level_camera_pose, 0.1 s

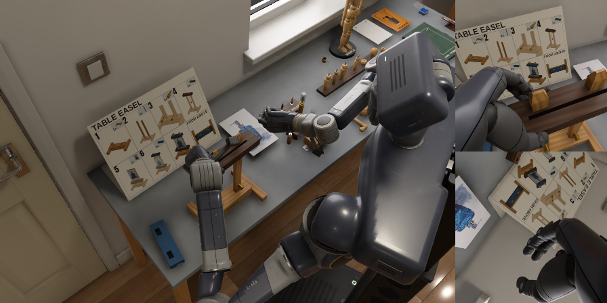R 149 1058 953, -17 35 92, -95 19 -24, 30, tips 14 25 124, 24 70 125, 6 69 125, -10 40 66, -21 39 59. L -40 967 682, 36 87 32, 67 -1 -74, 46, tips 15 -16 124, 22 -78 125, 6 -78 125, -10 -43 55, -22 -42 51. Base. Camera 1268, 0 80 60, 100 0 0
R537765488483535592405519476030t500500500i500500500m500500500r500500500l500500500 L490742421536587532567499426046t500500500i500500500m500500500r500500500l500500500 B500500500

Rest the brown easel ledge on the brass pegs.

R537765488484535592405519476030l500501499 L490750420536588531567499426032t504455483i499525494m499523492
